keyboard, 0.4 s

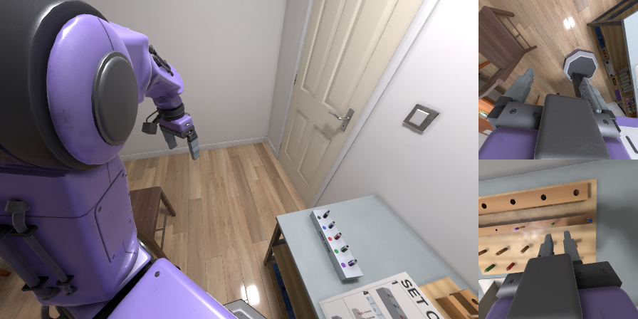R 753 606 -251, 29 95 9, 28 0 -96, 23. L -185 335 412, 0 100 0, 86 0 -51, 94. Base. Camera 758, 0 68 73, 100 0 0

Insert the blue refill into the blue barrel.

R> d27 f12 s47 e2
